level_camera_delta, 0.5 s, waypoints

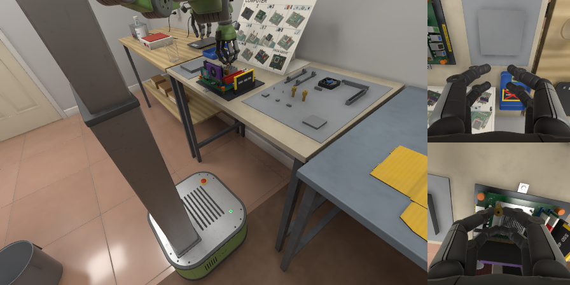R 23 321 915, -1 100 0, 73 0 -69, 9, tips 18 -13 146, 18 13 146, -18 6 143, -18 -5 143. L -91 241 1114, 0 100 0, -56 0 83, 28, tips 18 22 146, 18 -22 147, -18 -23 147, -18 22 146. Base. Camera 1193, -9 66 74, 99 13 0

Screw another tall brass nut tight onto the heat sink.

R496500520499637500491t500513495i500481492m500490495r500511495 L500500500500500500499i500501500m500500500r500500500 B500500500
